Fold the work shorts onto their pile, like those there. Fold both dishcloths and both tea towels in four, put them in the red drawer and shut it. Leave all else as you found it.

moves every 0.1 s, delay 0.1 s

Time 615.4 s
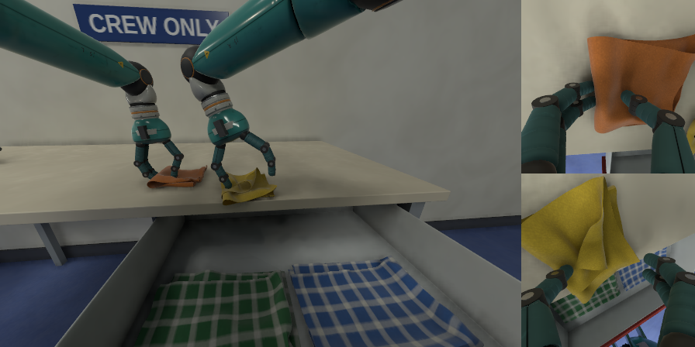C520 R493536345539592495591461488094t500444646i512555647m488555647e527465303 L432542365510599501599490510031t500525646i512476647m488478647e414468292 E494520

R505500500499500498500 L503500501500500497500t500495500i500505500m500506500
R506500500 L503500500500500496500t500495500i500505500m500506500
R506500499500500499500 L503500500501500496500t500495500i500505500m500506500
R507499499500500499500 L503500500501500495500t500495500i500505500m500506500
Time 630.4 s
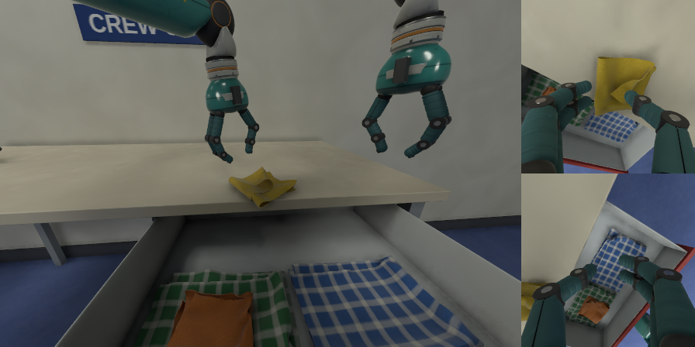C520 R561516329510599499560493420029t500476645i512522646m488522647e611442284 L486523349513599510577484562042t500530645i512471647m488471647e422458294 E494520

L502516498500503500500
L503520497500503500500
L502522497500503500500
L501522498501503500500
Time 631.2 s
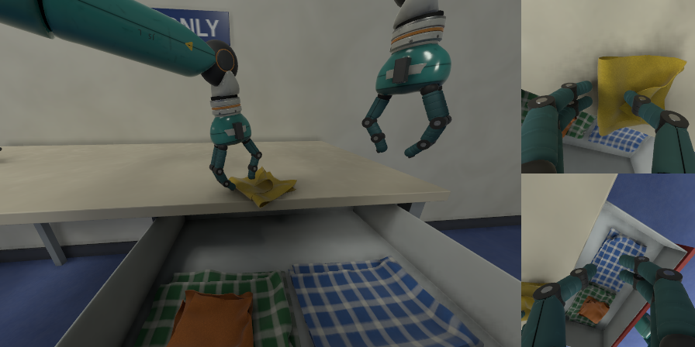C520 R561516329510599499560493420029t500476645i512522646m488522646e611442284 L487540348513599509581484556042t500530645i512471647m488471647e423468295 E494520

L500505500
hold
hold
L502501501499500501500t500496500i500504500m500504500
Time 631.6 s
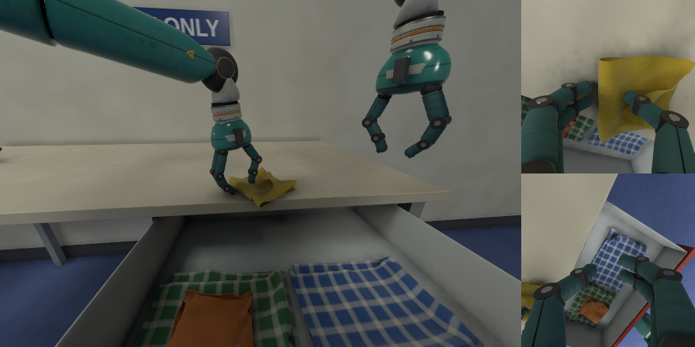C520 R561516329510599499560493420029t500476645i512522646m488522646e611442284 L487542348513599509581484556042t500530645i512471647m488471647e423468295 E494520

L503501502498500503500t500495500i500505500m500505500
L504501502498500503500t500495500i500505500m500505500
L503501502498500503500t500495500i500505500m500505500
L503501502499500501500t500495500i500505500m500505500
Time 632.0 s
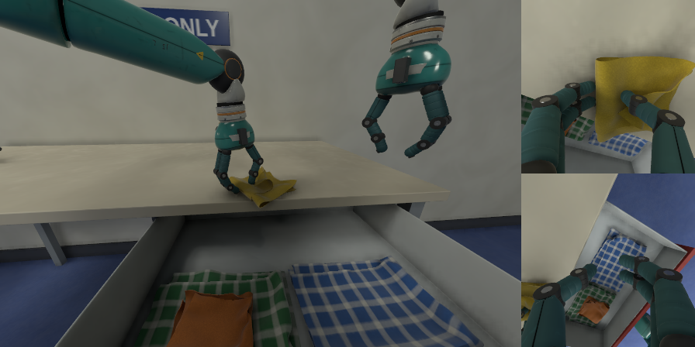C520 R561516329510599499560493420029t500476645i512522646m488522646e611442284 L488542349509599506582489557030t500524645i512477646m488477646e428469296 E494520

L502500503501500499500t500495500i500505500m500505500
L502500502502500497500t500495500i500505500m500505500
L502500501503500496500t500495500i500505500m500505500
L502500501503500496500t500495500i500505500m500505500
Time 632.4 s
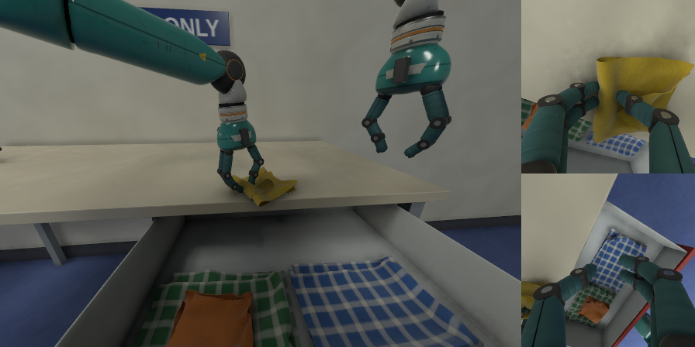C520 R561516329510599499560493420029t500476645i512522646m488522646e611442284 L489542350513599509581485556018t500518645i512483647m488482647e427469296 E494520

L502500502503500496500t500495500i500505500m500505500
L503500502t500495500i500505500m500505500
L503499502t500495500i500505500m500505500
L503499502499500502500t500495500i500505500m500505500
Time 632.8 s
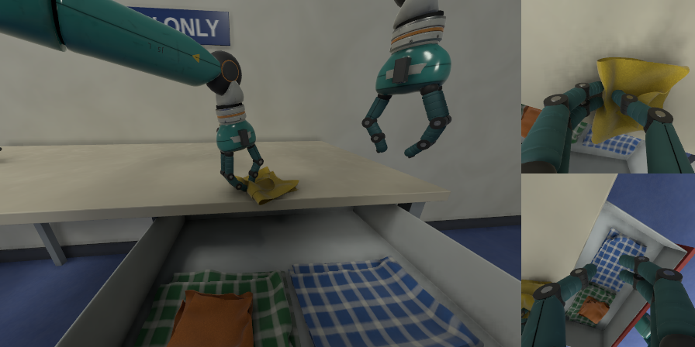C520 R561516329510599499560493420029t500476645i512522646m488522646e611442284 L490542350516598511580480556008t500513646i512487647m488487647e426470295 E494520

L503499502498500503500t500495500i500505500m500505500
L502499501498500502500t500495500i500506500m500506500
L500500500499500501500t500494500i500506500m500506500
Lt500493499i500507499m500507499
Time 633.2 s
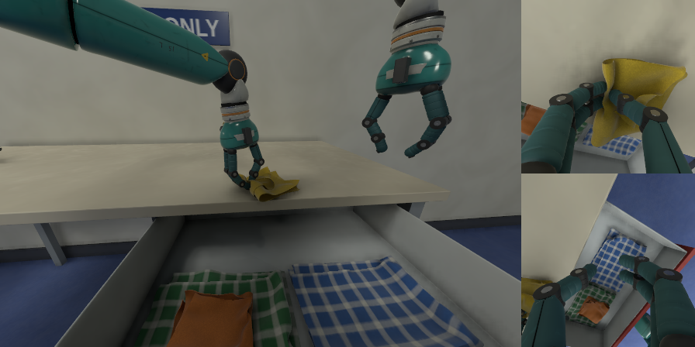C520 R561516329510599499560493420029t500476645i512522646m488522646e611442284 L491542351513599509581484556001t500509647i512491648m488491648e429469296 E494520

Lt500498499i500508499m500508499
Lt500493497i500506497m500506497
Lt500489495i500509496m500509496
Lt500484494i500511495m500510495
Lt500485493m500511495
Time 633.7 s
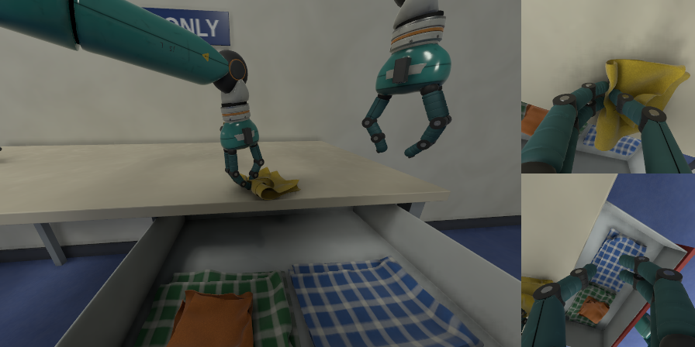C520 R561516329510599499560493420029t500476645i512522646m488522646e611442284 L491542351513599509581484556000t500509647i512493648m488493648e429469296 E494520

hold
hold
L501496501502500497500i500512495
L501490501504500495500
L501484501503500495500
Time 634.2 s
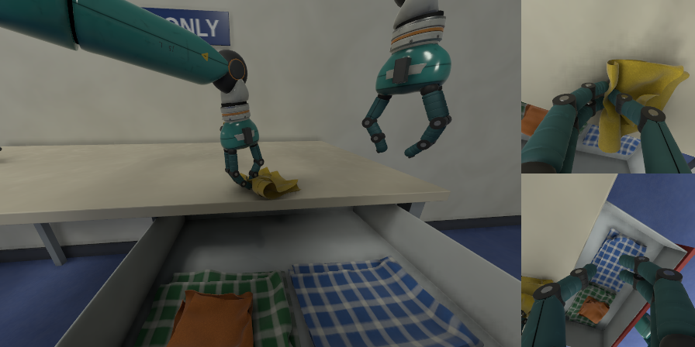C520 R561516329510599499560493420029t500476645i512522646m488522646e611442284 L491541351515598510581482556000t500508647i512493648m488494648e428469296 E494520

L503481502502500496500
L505479504
L506479504
L506484503
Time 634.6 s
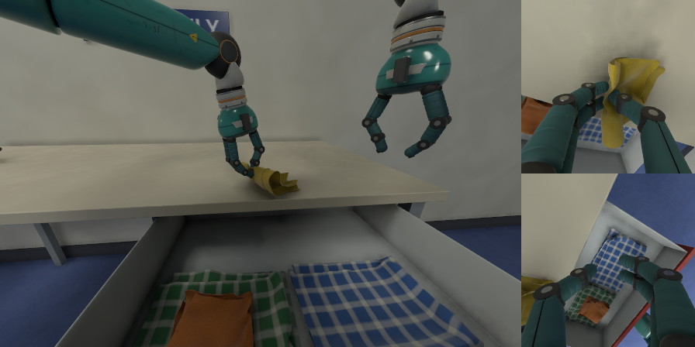C520 R561516329510599499560493420029t500476645i512522646m488522646e611442284 L493532352520597514579475556000t500508647i512493648m488494648e426465295 E494520

L504491502
L502495502
L500498501
hold
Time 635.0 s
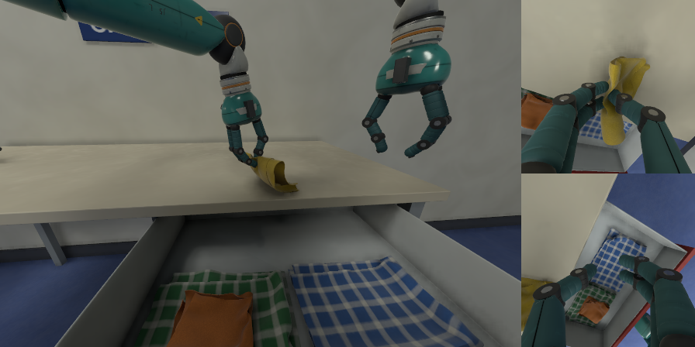C520 R561516329510599499560493420029t500476645i512522646m488522646e611442284 L495528353520597514580476555000t500508647i512493648m488494648e427463296 E494520

hold
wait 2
L500500499502498498500e495495499
L500499498504495497500
L500498496505492495500
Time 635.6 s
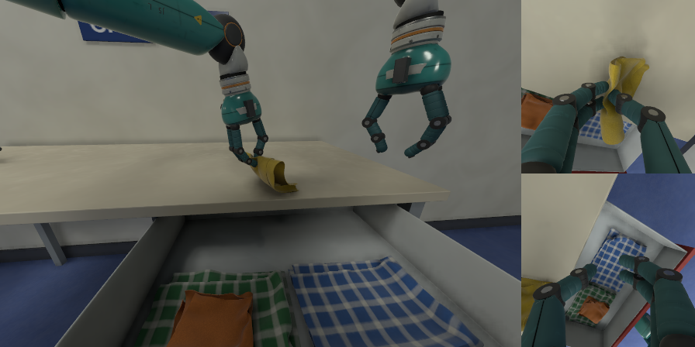C520 R561516329510599499560493420029t500476645i512522646m488522646e611442284 L494528353521596516578473557000t500508647i512493648m488494648e425462295 E494520

L502498494506490494500
L502497494507489493500
L502497493507489493500
L502498492507489493500
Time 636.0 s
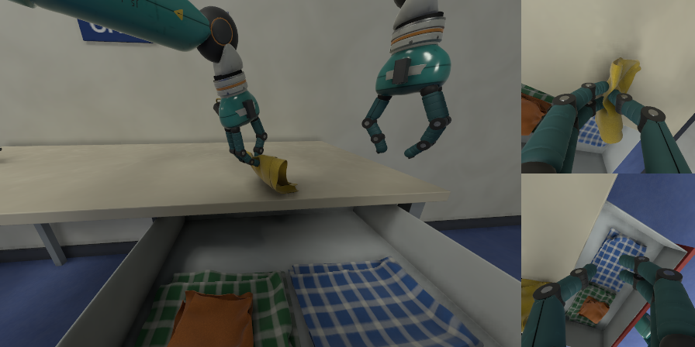C520 R561516329510599499560493420029t500476645i512522646m488522646e611442284 L495527351527592529565461565000t500508647i512493648m488494648e417460293 E494520

L503498493507489493500
L503498492506489494500
L503499492506488495500
L504499491506488496500
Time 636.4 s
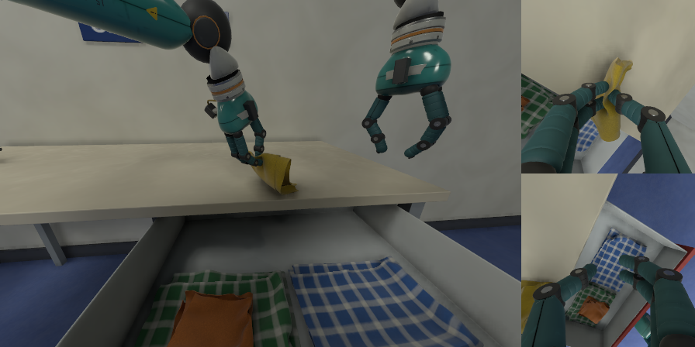C520 R561516329510599499560493420029t500476645i512522646m488522646e611442284 L496526348529586541551450569000t500508647i512493648m488494648e414460292 E494520

L504498490506487497500
L505498490506487497500
L505498490506487497500
L505499489506486497500
